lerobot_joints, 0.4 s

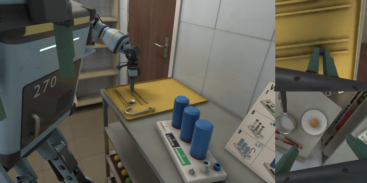R joints 15 134 30 119 140 -86 41, 320 -290 431, 0 0 -100, 0 100 0, 110. L joints 102 119 -117 121 -106 62 -151, 166 560 31, 0 0 -100, -39 92 1, 10. Torso joints 473. Base. Camera 500 -466 536, -25 86 -44, 95 30 4
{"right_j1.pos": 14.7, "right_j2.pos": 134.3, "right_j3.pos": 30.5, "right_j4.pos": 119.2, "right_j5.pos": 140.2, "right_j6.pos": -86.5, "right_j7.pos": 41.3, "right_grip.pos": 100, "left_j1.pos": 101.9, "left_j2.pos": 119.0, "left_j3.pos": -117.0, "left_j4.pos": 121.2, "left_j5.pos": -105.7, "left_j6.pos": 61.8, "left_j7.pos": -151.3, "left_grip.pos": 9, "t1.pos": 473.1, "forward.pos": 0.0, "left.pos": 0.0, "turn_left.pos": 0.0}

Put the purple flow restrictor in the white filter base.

{"right_j1.pos": 14.8, "right_j2.pos": 134.4, "right_j3.pos": 30.5, "right_j4.pos": 119.1, "right_j5.pos": 140.2, "right_j6.pos": -86.5, "right_j7.pos": 41.3, "right_grip.pos": 100, "left_j1.pos": 102.1, "left_j2.pos": 122.5, "left_j3.pos": -102.9, "left_j4.pos": 128.6, "left_j5.pos": -99.0, "left_j6.pos": 74.7, "left_j7.pos": -151.2, "left_grip.pos": 7, "t1.pos": 472.8, "forward.pos": -0.1, "left.pos": 0.0, "turn_left.pos": 0.0}
